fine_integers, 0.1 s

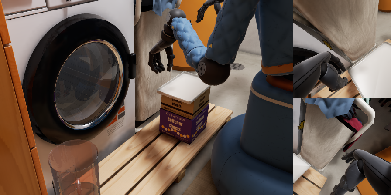R 500 -242 542, 0 0 -100, 100 0 0, 96, tips 17 -13 122, 29 106 123, 6 107 125, -18 107 121. L 517 114 419, -27 0 -96, -96 1 27, 19, tips 17 -30 122, 25 -64 124, 6 -67 124, -15 -69 121. Camera -51 1021 891, 51 -70 -50, -81 -59 1
50010,-24169,54226,-22160,-22224,16,9600,1684,-1270,12194,2906,10596,12349,560,10700,12461,-1797,10680,12108,51740,11398,41912,20698,-20859,-2863,1904,1718,-2993,12233,2511,-6442,12385,560,-6652,12395,-1453,-6878,12111

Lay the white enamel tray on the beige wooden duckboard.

49730,-27953,53290,-22215,-22207,22,9600,1682,-1267,12194,2905,10593,12351,560,10697,12462,-1797,10676,12109,53126,6790,40213,20511,-20670,-3171,2670,1659,-2482,12348,2502,-6840,12482,560,-6814,12427,-1488,-6867,12115
